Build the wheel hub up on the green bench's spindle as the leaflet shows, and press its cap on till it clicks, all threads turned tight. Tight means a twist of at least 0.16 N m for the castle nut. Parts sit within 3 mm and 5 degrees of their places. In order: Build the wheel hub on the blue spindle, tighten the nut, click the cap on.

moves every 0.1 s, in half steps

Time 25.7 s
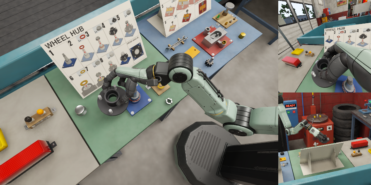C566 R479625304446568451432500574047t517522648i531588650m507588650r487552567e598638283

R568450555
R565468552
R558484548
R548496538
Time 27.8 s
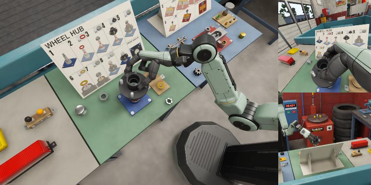C566 R497628319447569450432500573047t519522649i531588650m507588650r487552567e607641287

R504560499
R503560500500500500500
R503554500
R506542500
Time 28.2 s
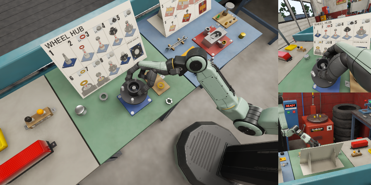C566 R497642319447569450432501573047t519522649i531588650m507588650r487552567e613643283

R506530500
R506522500502500499500
R503520500t505522496i499489498m500489497
Rt500501500i500499500m500499500
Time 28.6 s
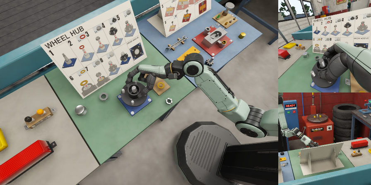C566 R497648319448569451432500573048t520521649i531588650m507588650r487552567e615644282

R504498499t499500500i500501500m500501500
Rt499500500m500501500
Rt500500499i500501500m500501500
hold
Rt500496500i500504500m500504500r500500501
